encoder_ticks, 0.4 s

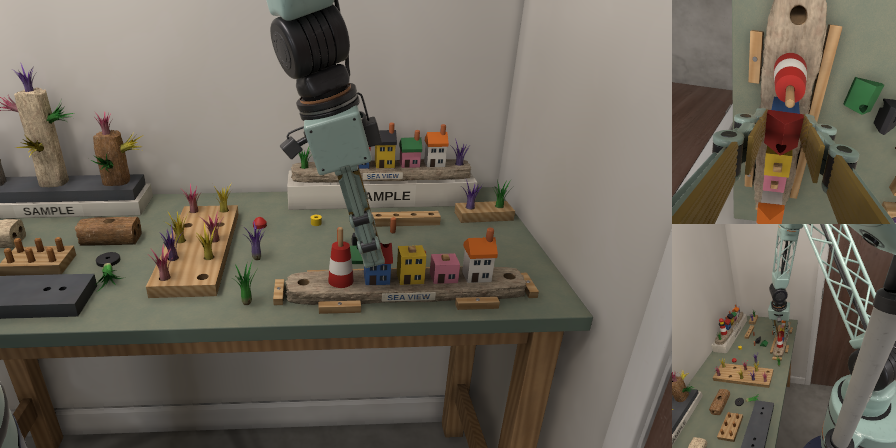R joints 3 37 128 -71 11 -66, 681 -94 97, 18 -19 -96, 73 68 0, 43. Torso joints 144. Base. Camera 55 -567 544, 67 58 -46, 66 -76 -1
2079,2466,3507,1240,2177,1293,43,144,0,0,2048

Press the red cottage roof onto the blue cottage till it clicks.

2080,2460,3506,1269,2178,1263,33,144,0,0,2048
